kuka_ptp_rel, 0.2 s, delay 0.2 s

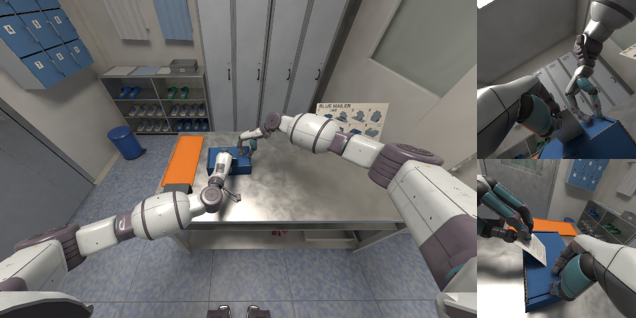R joints 75 33 -81 75 99 -50 -24, 738 -39 901, -21 13 -97, 52 85 0, 17, tips 21 39 153, 30 77 155, 6 76 154. L joints 42 41 -73 114 -52 -61 96, 657 47 955, 81 -10 -57, -57 8 -82, 0, tips 22 -49 152, 29 -65 154, 6 -66 154. Torso joints 554. Base. Head 0 48. Camera 125 0 1533, 67 0 -74, 0 -100 0

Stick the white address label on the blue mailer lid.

R: PTP_REL {A1 2.87, A2 -1.16, A3 -1.35, A4 -0.62, A5 -2.17, A6 -2.15, A7 0.95}
R: GRIP(20.5)
L: PTP_REL {A1 1.14, A2 -2.92, A3 0.84, A4 -2.93, A5 1.17, A6 -3.73, A7 -1.37}
